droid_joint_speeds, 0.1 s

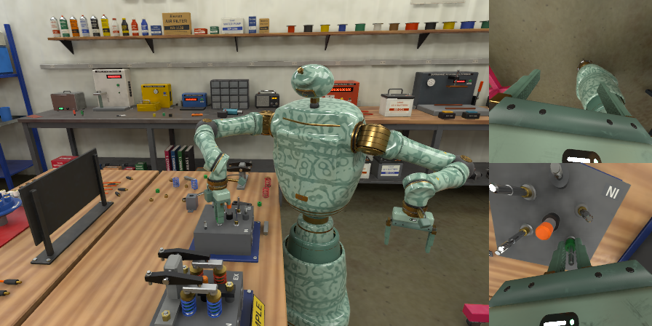R joints 103 22 -100 81 -116 98 -126, 559 -101 119, 1 1 -100, 42 91 1, 18. L joints 127 126 -128 142 106 -114 75, 223 433 60, 0 0 -100, 29 -96 0, 110. Torso joints 277. Base. Camera 1199 555 661, -72 -60 -35, -64 77 -1

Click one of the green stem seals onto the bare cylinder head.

[-0.06, -0.03, -0.02, -0.08, -0.01, -0.05, -0.02, 1.00, 0.01, -0.03, -0.01, -0.02, 0.00, 0.01, 0.01, 0.00, -0.001, 0.000, 0.000, 0.00]
